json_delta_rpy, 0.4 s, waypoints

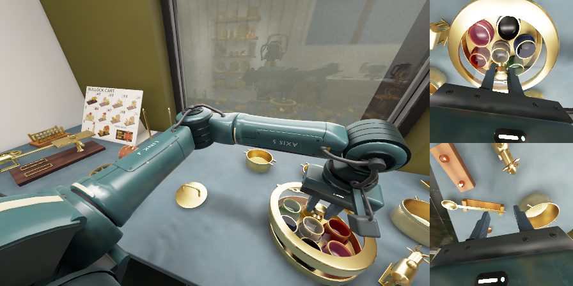R 445 -341 105, 13 -17 -98, 81 58 0, 52. L 414 -73 102, 20 -2 -98, 7 100 0, 25. Base. Camera 108 44 416, 75 41 -51, 48 -88 0

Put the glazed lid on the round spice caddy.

{"right": {"position": {"x": -0.3, "y": 0.4, "z": 0.5}, "rotation": {"roll": 0.1, "pitch": 0.0, "yaw": 0.1}}, "left": {"position": {"x": -1.6, "y": -5.3, "z": -20.3}, "grip": 0.00}, "base": {"forward": -0.4, "left": 0.0, "turn_left": 0.0}}
